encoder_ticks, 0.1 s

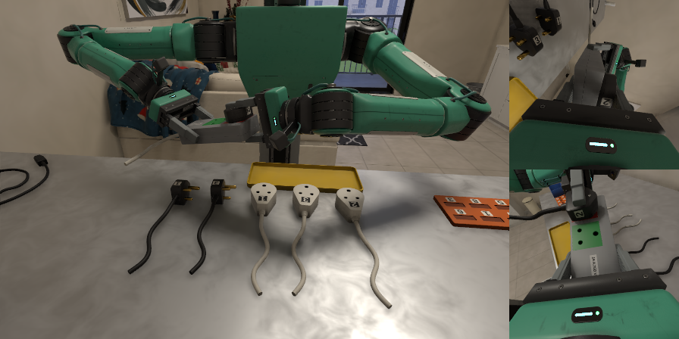R joints 98 87 -109 135 -64 21 -37, 462 -222 158, 43 79 -43, 88 -47 0, 76. L joints 71 19 -74 92 -43 56 -157, 493 -147 190, -47 -85 -25, -12 -22 97, 62. Torso joints 546. Camera 1086 -104 409, -87 -1 -50, 0 100 -1
3163,3033,807,3584,1315,2289,1625,76,2854,2268,1211,3095,1558,2681,260,62,546

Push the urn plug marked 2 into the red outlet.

3162,3035,808,3583,1333,2288,1616,66,2860,2268,1205,3094,1559,2684,288,22,546
